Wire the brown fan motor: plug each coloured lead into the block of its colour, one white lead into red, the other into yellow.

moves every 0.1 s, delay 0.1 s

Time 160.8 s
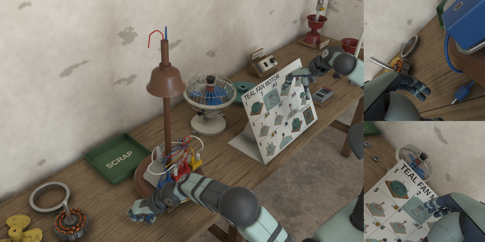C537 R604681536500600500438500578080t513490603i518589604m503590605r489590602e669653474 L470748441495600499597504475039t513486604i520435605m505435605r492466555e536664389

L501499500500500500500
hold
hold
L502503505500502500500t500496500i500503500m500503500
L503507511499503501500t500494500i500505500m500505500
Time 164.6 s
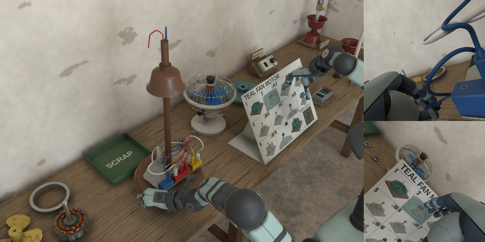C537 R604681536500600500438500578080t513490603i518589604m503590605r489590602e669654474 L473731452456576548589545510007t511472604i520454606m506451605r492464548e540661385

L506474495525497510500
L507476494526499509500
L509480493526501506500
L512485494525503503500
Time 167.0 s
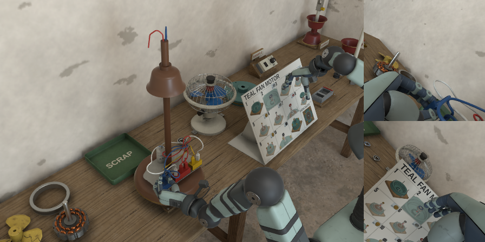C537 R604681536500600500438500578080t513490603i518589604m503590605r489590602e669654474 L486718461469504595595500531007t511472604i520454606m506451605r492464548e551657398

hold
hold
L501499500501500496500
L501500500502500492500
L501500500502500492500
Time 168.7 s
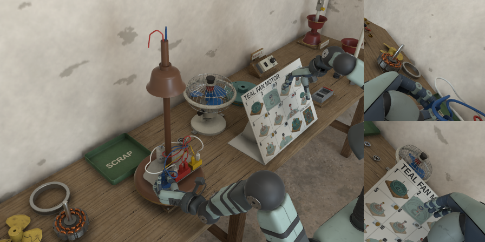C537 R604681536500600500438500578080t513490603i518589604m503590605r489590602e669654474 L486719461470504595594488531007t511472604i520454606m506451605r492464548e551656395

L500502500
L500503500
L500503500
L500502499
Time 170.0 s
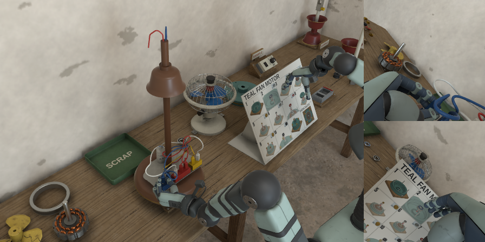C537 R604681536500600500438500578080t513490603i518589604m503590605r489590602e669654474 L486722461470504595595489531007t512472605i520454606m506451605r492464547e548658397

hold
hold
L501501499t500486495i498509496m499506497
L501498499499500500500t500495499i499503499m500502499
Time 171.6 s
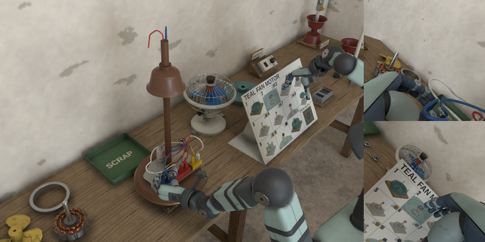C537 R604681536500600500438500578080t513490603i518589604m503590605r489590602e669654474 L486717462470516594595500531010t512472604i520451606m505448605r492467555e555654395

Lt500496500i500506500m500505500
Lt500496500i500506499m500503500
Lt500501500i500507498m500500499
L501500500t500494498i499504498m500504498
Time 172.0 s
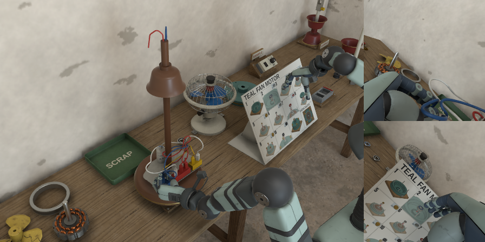C537 R604681536500600500438500578080t513490603i518589604m503590605r489590602e669654474 L486717462470516594595500531004t513470605i520457606m505451606r492466556e555654395

Lt501488496i498506498m500507497r500500498
Lt502481493i497508497m499510496
Lr500500497
Lt502482493
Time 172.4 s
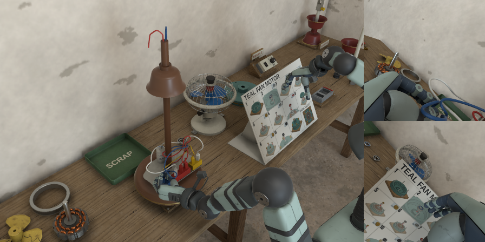C537 R604681536500600500438500578080t513490603i518589604m503590605r489590602e669654474 L486717462470516594595500531001t513469604i520460605m505452605r492466554e555654396

L500501499i497507497m500510496r500500498
L500502499r500500498
L501503499r500500498
L500506500r500500498
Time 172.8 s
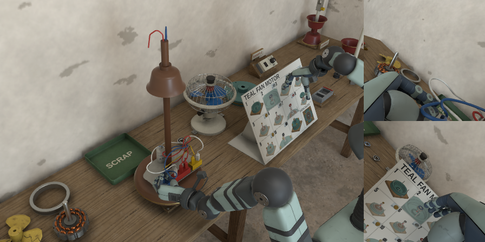C537 R604681536500600500438500578080t513490603i518589604m503590605r489590602e669654474 L486717462470516594595500531000t513469604i519460605m505452606r492466551e555655396

L500510500
L500513499t501482493r500500498
L500515499
L499518499e495506513
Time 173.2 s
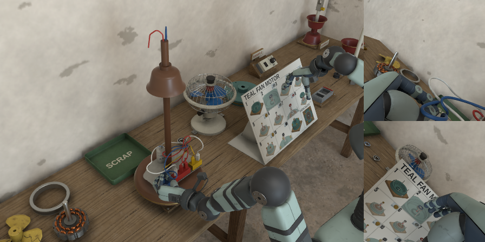C537 R604680536500600501438499578080t513490603i518589604m503590605r489590602e669654474 L486718462470514594595501531000t515468604i520460605m506452606r492466549e553656398

L499520499r500499498e495506513
L500520500e495506509
L499515500e496504505
Le496503504
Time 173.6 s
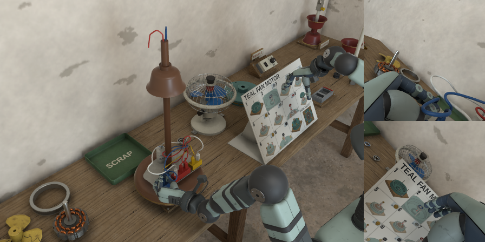C537 R604681536500600501438499578080t513490603i518589604m503590605r489590602e669654475 L486721462469514594595501531001t519467604i521456606m506451606r492465547e552657400

Lt494484494i496512495r500499500
L500509499t494485494
L500498499t494488496i497510496m499509496
L501488499t493489496m499508496
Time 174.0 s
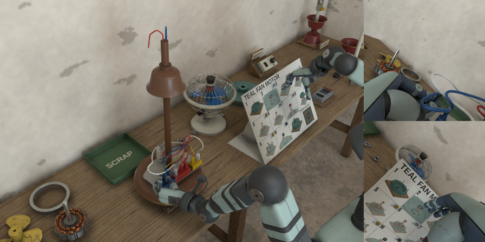C537 R604681536500600500438500578080t513490603i518589604m503590605r489590602e669654474 L485720463470516594595500531000t519467604i520457606m506452606r492464547e553656399

L501487499t495490497i498508497m499507497
Lt497494498i499505498m500505497
Lt499496499i500502500m500504498r500500501
L502496499
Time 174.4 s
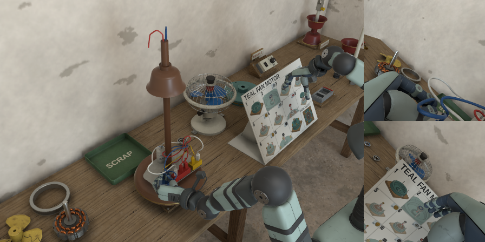C537 R604681536500600500438500578080t513490603i518589604m503590605r489590602e669654474 L485718463470517594595500531000t512467604i520460605m506453606r492464547e556655397

Lr500501502
hold
L502502499t503492498i499503499m499506498
L502510498t503487496i498505498m499508497
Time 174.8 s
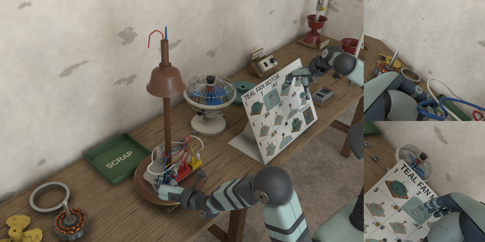C537 R604680536500600500438500578080t513490603i518589604m503590605r489590602e669653474 L485718463470516594595500531000t511467604i520461604m505453606r492465549e556655397

L501514498t503484494i498506497m499509496r500499499
Lt502483493i498507497m499511495
L500510498r500499498
hold
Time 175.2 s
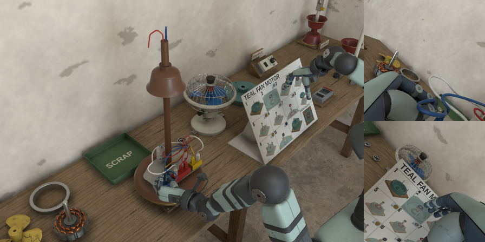C537 R604681536500600500438500578080t513490603i518589604m503590605r489590602e669653474 L486719463470515594595501531000t515465604i522460605m505452606r492464548e554656399

Lm500512494
L501506498t499486494i496506497m500510495
L501502499t498498498i498497500m500501497r500501503
L502499498t497512500i499484501m499490498r500502506
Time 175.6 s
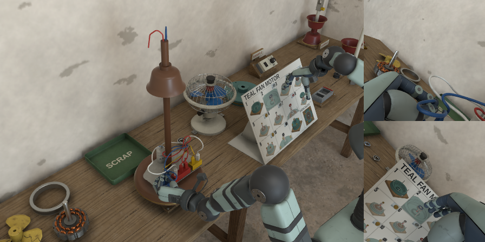C537 R604681536500600500438500578080t513490603i518589604m503590605r489590602e669654474 L485719463470515594595500531000t515466604i521461605m506452606r492464548e554656399

L502499495t498518500i500477501m500486499r500501506
L504499490t498519501i500478500m500486500r500501505
L505498485i499487499m500492500r500501503
L505499480500499500500t499510500i499496499
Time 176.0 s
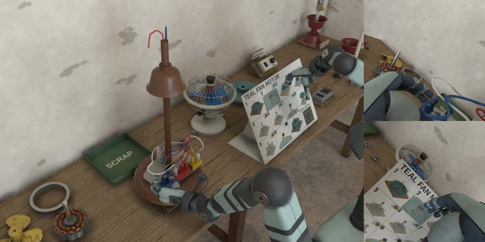C537 R604681536500600500438500578080t513490603i518589604m503590605r489590602e669654474 L487719459470516594595500531033t512483604i520437606m506437605r492466554e555654395

L504501475499498500500t500502500m499500500r500500501
L503503473498498500500t500499500m500501500
L501506472496497501500
L498509472495495501500e503499496
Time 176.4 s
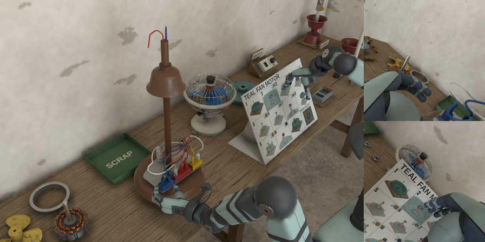C537 R604680536500600500438500578080t513490603i518589604m503590605r489590602e669654474 L488720448466519592594501534035t512485604i520438605m505438605r492466555e555653386

L495511474494493501500t500499500e508498513
L494511477494493501500e510499524
L494510481495494501500e510501527
L495507485496496500500e508502523
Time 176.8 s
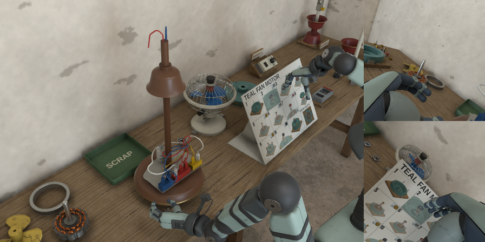C537 R604681536500600500438500578080t513490603i518589604m503590605r489590602e669654474 L486725438457526586590506543034t512484604i520438605m506438605r492466555e559653393

L497505489497497500500e505502517
L499503493e503502512
L500501497
hold
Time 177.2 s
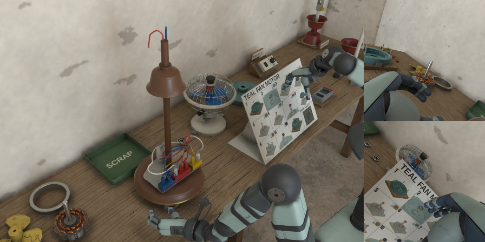C537 R604681536500600500438500578080t513490603i518589604m503590605r489590602e669654474 L485727435455529584589507545034t512484604i520438605m506438605r492466555e560653398

hold
hold
hold
hold
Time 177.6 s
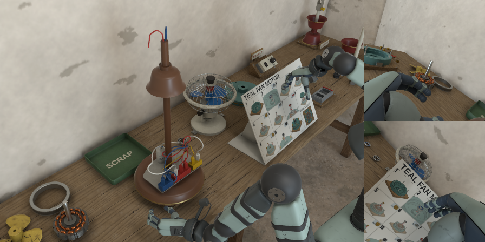C537 R604681536500600500438500578080t513490603i518589604m503590605r489590602e669654474 L485727435455529584589507545034t512484604i520438605m506438605r492466555e560653398

hold
hold
hold
hold
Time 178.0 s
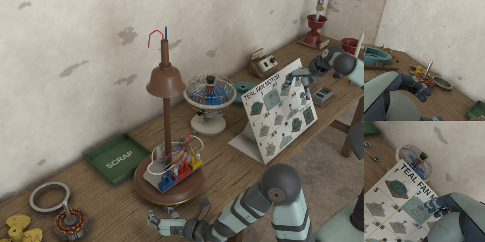C537 R604681536500600500438500578080t513490603i518589604m503590605r489590602e669654474 L485727435455529585589507545034t512484604i520438605m506438605r492466555e560653398

done
